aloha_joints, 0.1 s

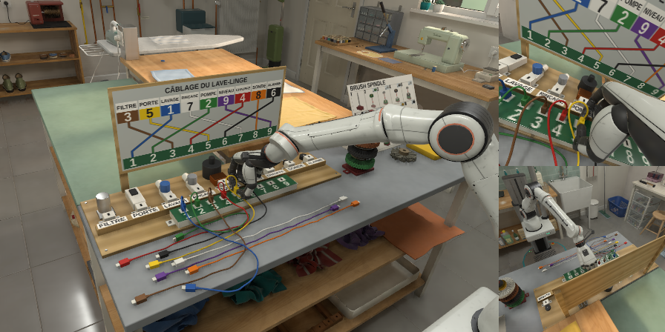R joints -20 39 80 -26 26 39, 805 269 37, 6 20 -98, 99 -12 4, 1, tips 23 50 154, 26 81 157, 9 64 89, -14 61 79, -32 59 72. Torso joints 401. Base. Camera -19 811 727, 70 -50 -51, -55 -83 6
[-0.340, 0.672, 1.394, -0.456, 0.457, 0.680, 0.01, 0.023, 0.050, 0.154, 0.026, 0.081, 0.157, 0.009, 0.064, 0.089, -0.014, 0.061, 0.079, -0.032, 0.059, 0.072, 0.401, 0.000, 0.000, 0.000]

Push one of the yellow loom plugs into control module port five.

[-0.341, 0.672, 1.386, -0.451, 0.471, 0.671, 0.00, 0.024, 0.048, 0.153, 0.025, 0.085, 0.155, 0.009, 0.063, 0.097, -0.014, 0.059, 0.087, -0.031, 0.056, 0.081, 0.400, 0.000, 0.000, 0.000]
